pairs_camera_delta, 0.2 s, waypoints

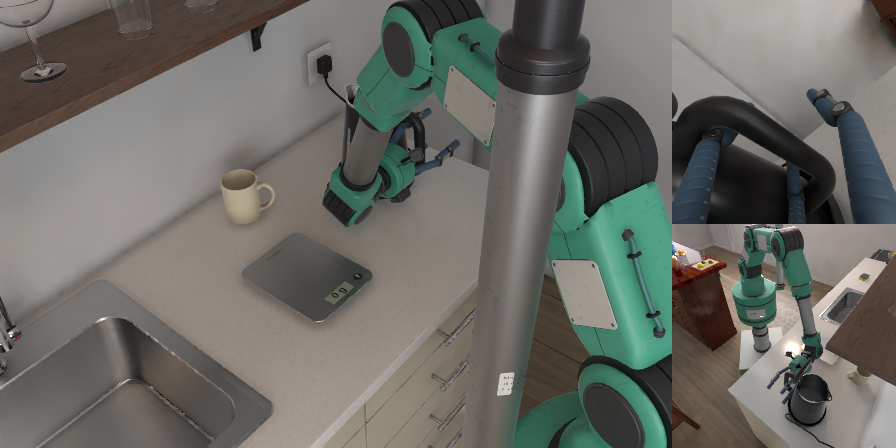R 218 -197 1563, 65 -51 56, 76 45 -48, 92. Camera 1889, -5 -77 -64

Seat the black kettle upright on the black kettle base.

position x=+1 y=+2 z=+1 rotation rx=+0.1 ry=-0.4 rz=+0.3 grip=-22
